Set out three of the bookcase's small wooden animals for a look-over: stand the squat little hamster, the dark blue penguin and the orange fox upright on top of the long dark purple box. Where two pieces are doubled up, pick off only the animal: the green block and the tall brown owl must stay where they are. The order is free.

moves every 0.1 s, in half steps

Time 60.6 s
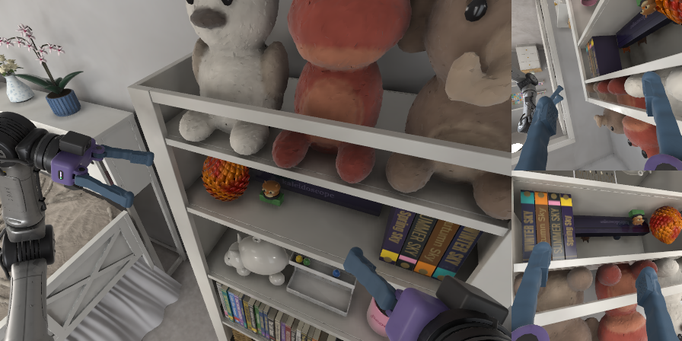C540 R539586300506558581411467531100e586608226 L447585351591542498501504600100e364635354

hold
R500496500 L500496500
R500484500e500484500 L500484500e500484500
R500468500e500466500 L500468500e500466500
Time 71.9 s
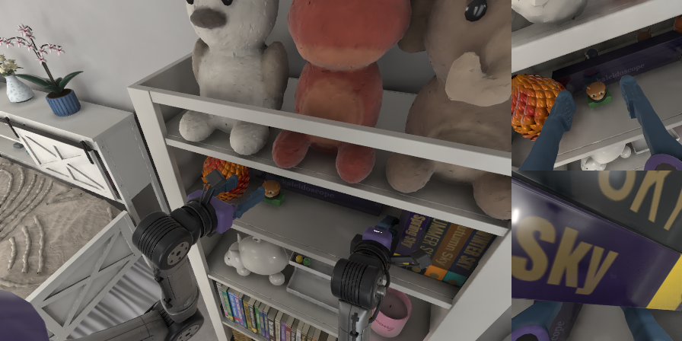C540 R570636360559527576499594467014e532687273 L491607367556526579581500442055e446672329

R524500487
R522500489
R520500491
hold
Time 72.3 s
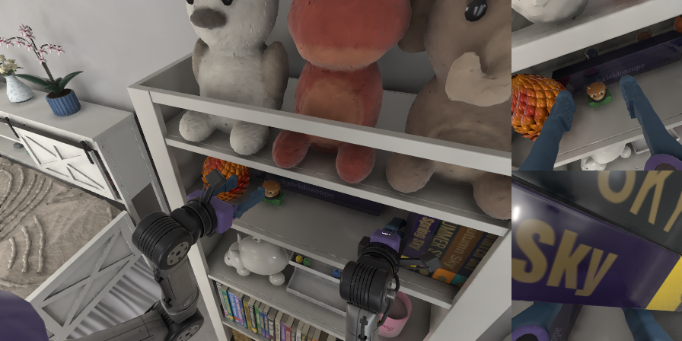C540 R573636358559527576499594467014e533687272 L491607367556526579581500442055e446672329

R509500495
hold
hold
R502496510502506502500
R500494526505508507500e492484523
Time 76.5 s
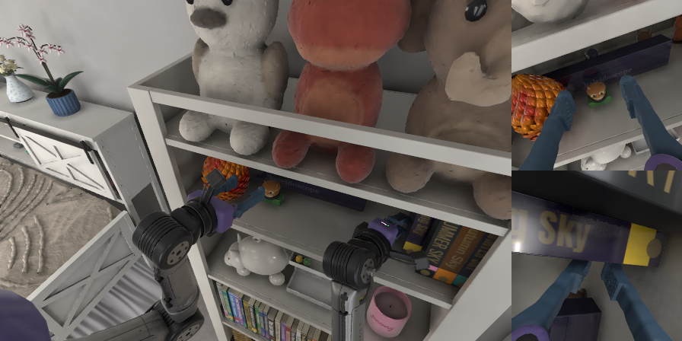C540 R574634359572529563480596478014e531683278 L491607367556526579581500442055e446672329

R491500468
R490500470e502510488
R492500474
R495500479
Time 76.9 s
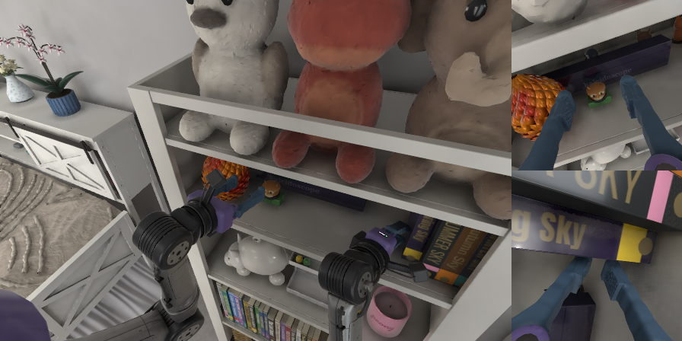C540 R572634353572529563480596478014e531685275 L491607367556526579581500442055e446672329

hold
R501498494
hold
hold
R491498503
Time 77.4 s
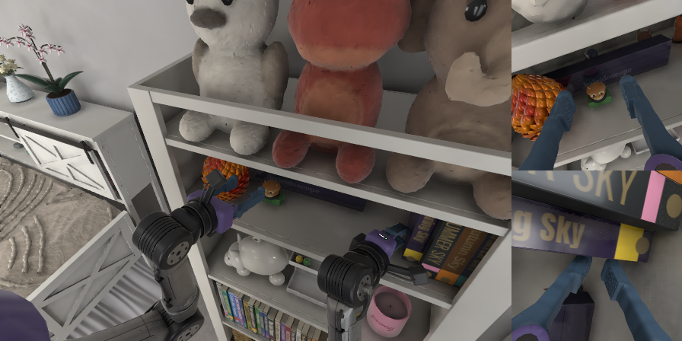C540 R571634352572529563480596478014e530685275 L491607367556526579581500442055e446672329

R480494509498500498508
R485492520489500490500
R498490530481500481516
R505488535475500478500
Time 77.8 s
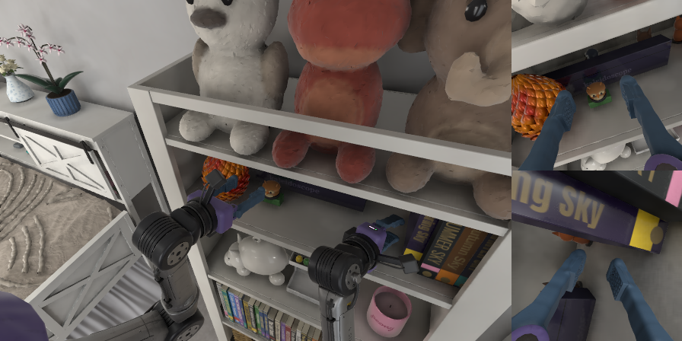C540 R569632356575529560487595471030e531682278 L491607367556526579581500442055e446672329

R507486535473500478508
R505486535471500477500
R505488533471500477505e523466522
R505488533473500480500e521464521
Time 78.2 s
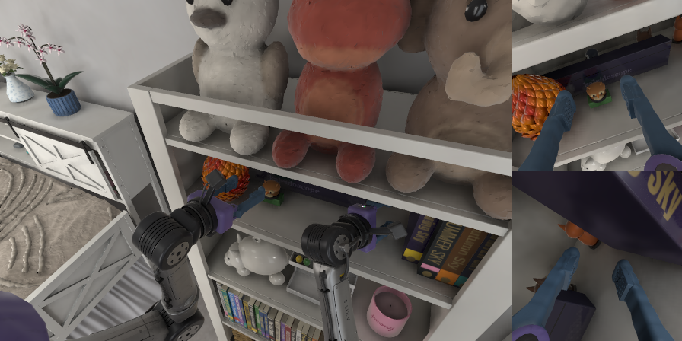C540 R570629364580528553503587450043e535675283 L491607366556526579581500442055e446672329

R507488533473500480500
R507488533471498479500
R507488533470498481505
R509488532470500481500
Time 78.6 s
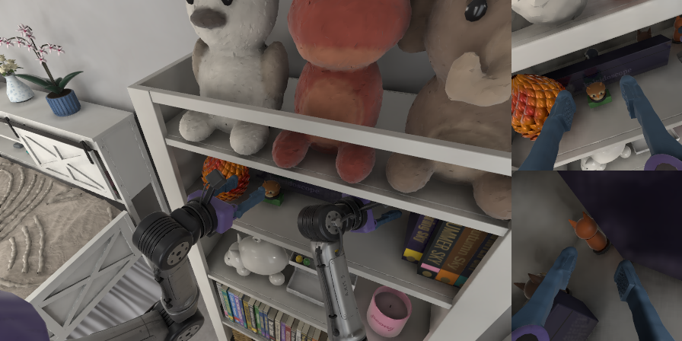C540 R572627372584527547515572432048e538666288 L491607366556526579581500442055e446672329

R509488532470500481503
R509488532470500483500
R512490530470500483503
R514490528470500483500
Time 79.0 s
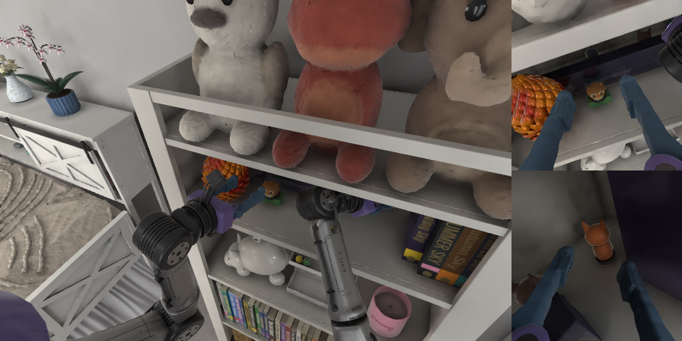C540 R575624379588525540523551417054e539657293 L491607366556526579581500442055e446672329

R518490527470500483500
R521490523470500483500
R523492520468502483500
R528492516468502485500
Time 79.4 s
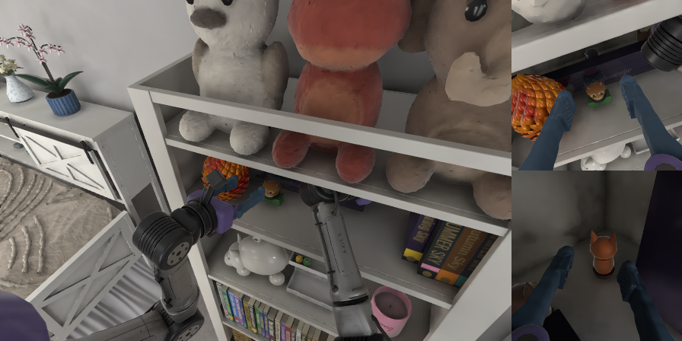C540 R580622384592522533527526407054e539648296 L491607366556526579581500442055e446672329

R532492513470500485500
R533492509472500486500
R530494502475502488500
R515496496485502494500
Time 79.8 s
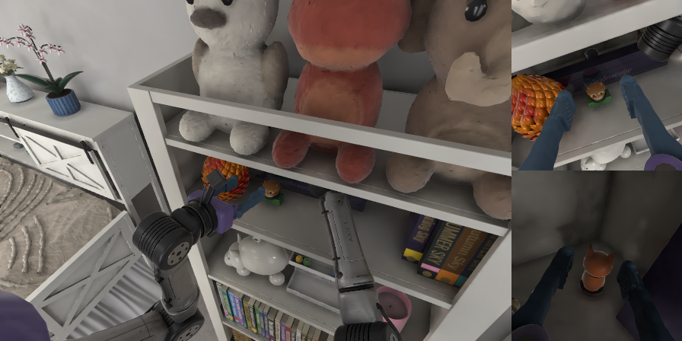C540 R587620386594519527527502404054e540641298 L491607366556526579581500442055e446672329

R501498490
R494500485
R491502480
R491500480
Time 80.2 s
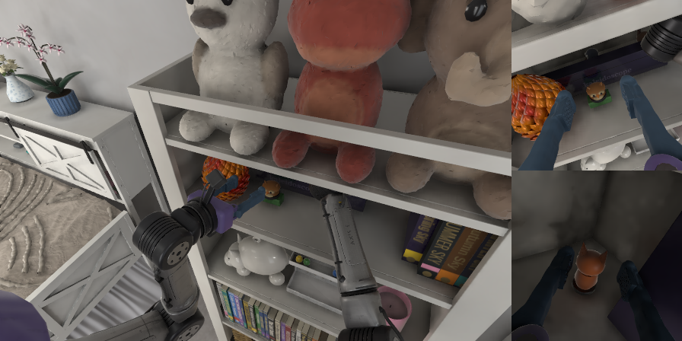C540 R586620383594519527527500404053e541644296 L491607367556526579581500442055e446672329

R491500480500500500500
R493500481
R496500485e511508494
R499500492
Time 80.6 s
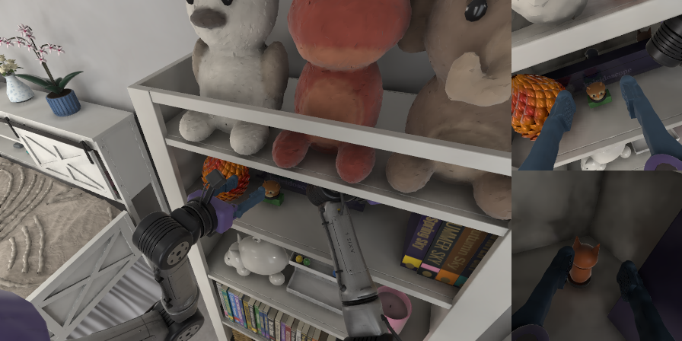C540 R584620379594519527528500404053e543648295 L491607367556526579581500442055e446672329

hold
hold
R501500506
R506500515
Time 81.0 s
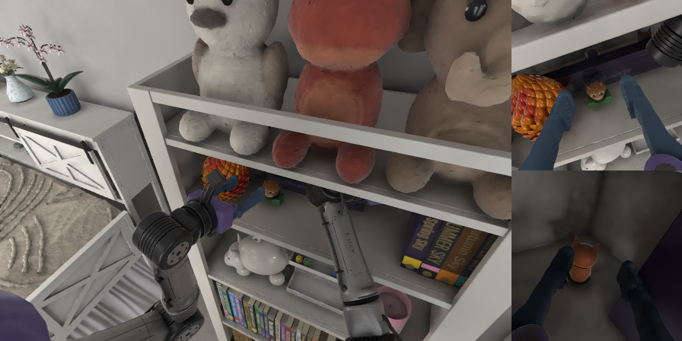C540 R584620380594519527527500404054e543647295 L491607367556526579581500442055e446672329

R518502525501498504500
R532508527503496509500
R539512524502496510500
R538514518500496510500
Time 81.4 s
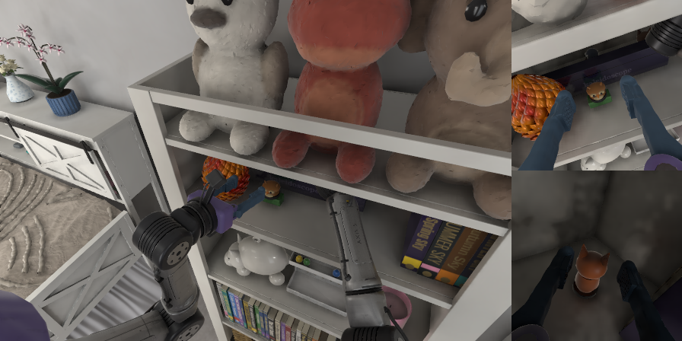C540 R590622385593524528528503404054e543642297 L491607367556526579581500442055e446672329

R521508509
R506502503
hold
hold
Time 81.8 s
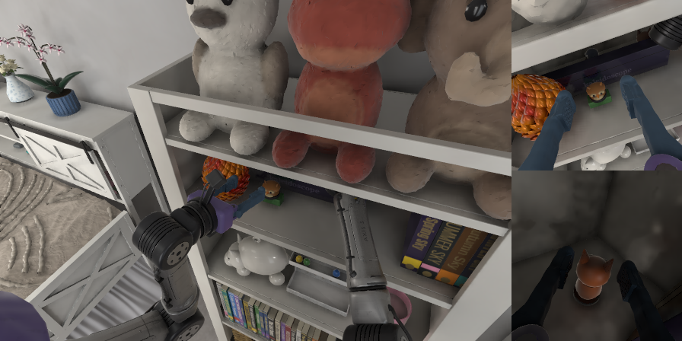C540 R593623386592526529530504405054e543641297 L491607366556526579581500442055e446672329

R515512506499500508500
R531524511498502514500
R531526511498502514500
R523524509499502510500
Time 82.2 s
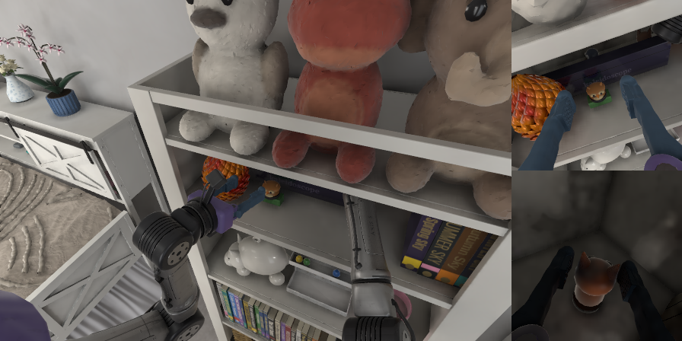C540 R599628388590534528528505404054e542636298 L491607367556526579581500442055e446672329

R511512506499502506500
hold
hold
R500500500500498500477
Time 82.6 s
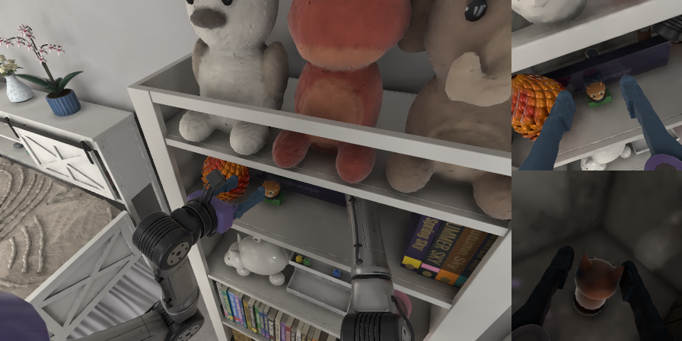C540 R600629389589536527527505404054e542634298 L491607366556526579581500442055e446672329

hold
hold
hold
hold
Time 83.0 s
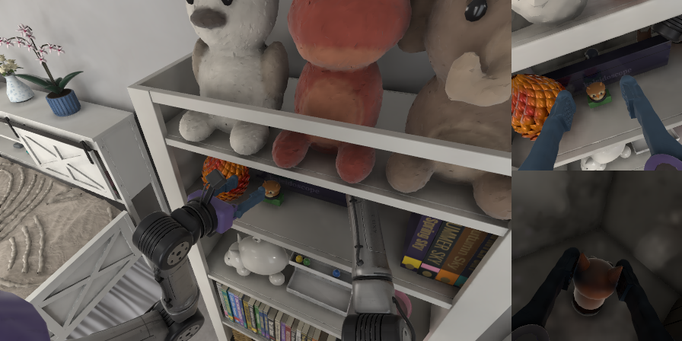C540 R600629389589536528528505404041e542635298 L491607367556526579581500442055e446672329

hold
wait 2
R490486500503496494500
R478472501506490487500
R467462501507486479500
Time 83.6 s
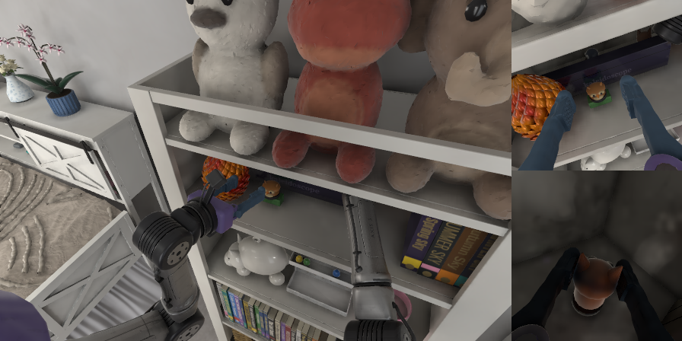C540 R596625389590529533533505406041e543638297 L491607367556526579581500442055e446672329

R460454500510484475500
R452452499510482475500
R450454499510480475500
R446454498510478475500
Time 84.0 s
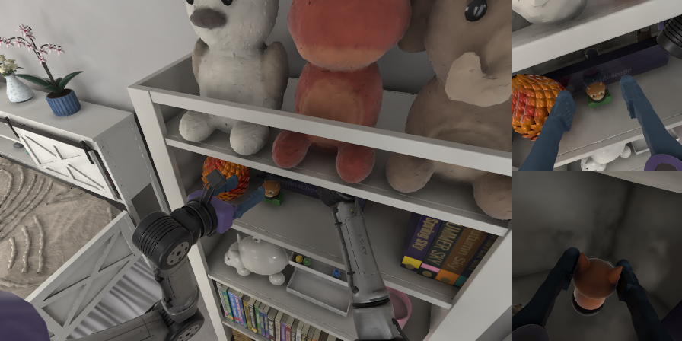C540 R585614389587509548548505412041e546648294 L491607367556526579581500442055e446672329

R440456497509476477500e519526483
R434460498509476479500e517522484
R428464497509474483500e512522486 L500500500
R426476495506474489500
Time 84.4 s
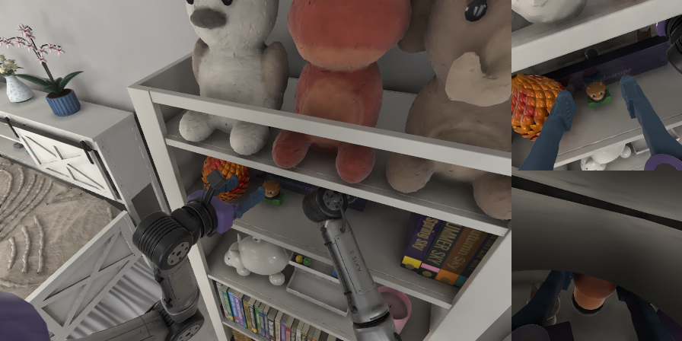C540 R570606388576493564564502424041e550653290 L491607367556526579581500442055e446672329

R428484493503476494500
R432496494498478502500
R436504496495478507500
R448508498495482509500
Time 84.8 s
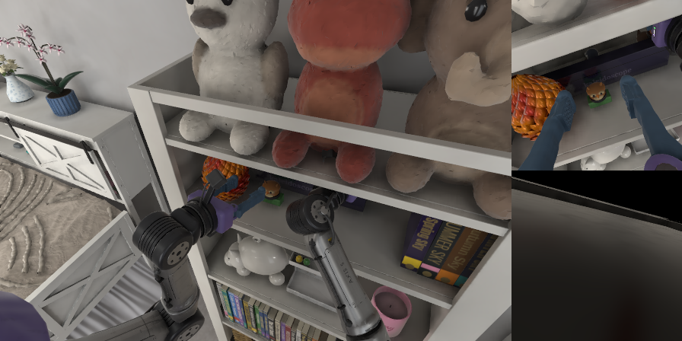C540 R555605387564496576577502436041e548657289 L491607367556526579581500442055e446672329

R464508499495488509500
R482506499
R496508499500498502510
R505506507
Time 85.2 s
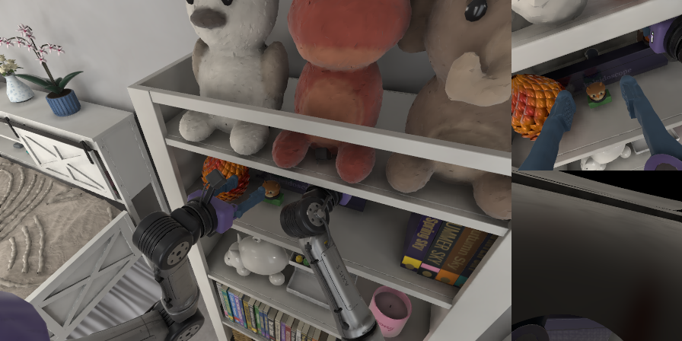C540 R551607387561500579579504439050e546659289 L491607367556526579581500442055e446672329

R512504512
R512504514
R510504514
R510502514500500500492e506490501
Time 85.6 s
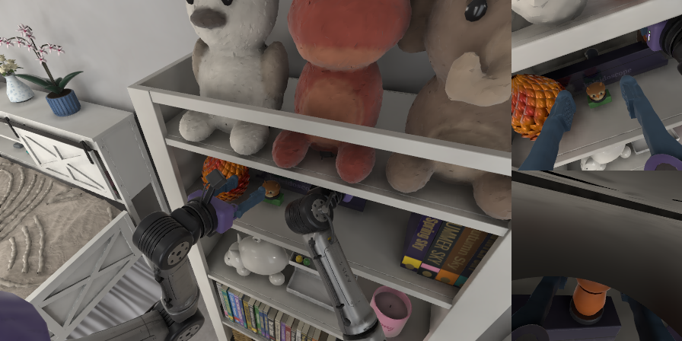C540 R554608390561500579579504439051e547658289 L491607367556526579581500442055e446672329

R510504512
R507504507
hold
hold
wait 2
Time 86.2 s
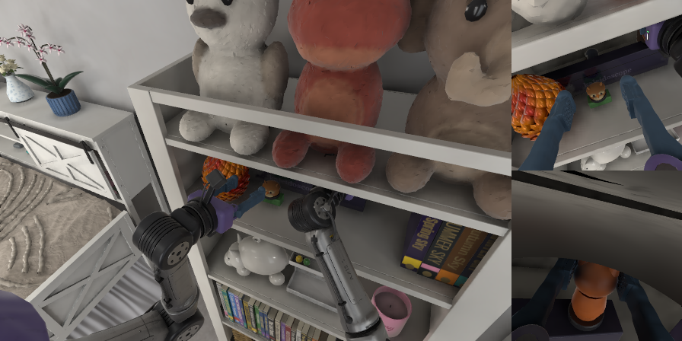C540 R555608391561500579579504439043e547657289 L491607367556526579581500442055e446672329

hold
R500500500500500500515
hold
hold
hold
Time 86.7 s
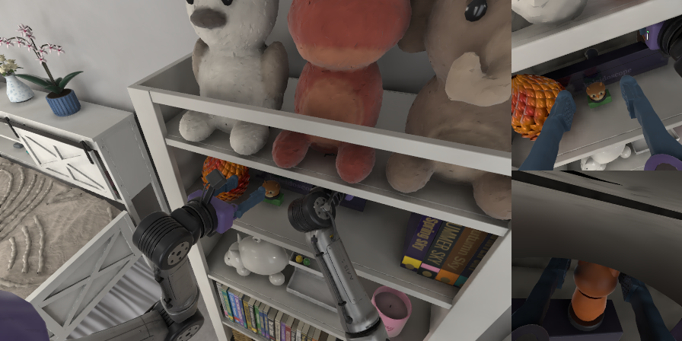C540 R555608391561500579579504439058e547657289 L491607367556526579581500442055e446672329

R494500489
R482500473498498502500
R473500451496496501500
R470502431496494501500
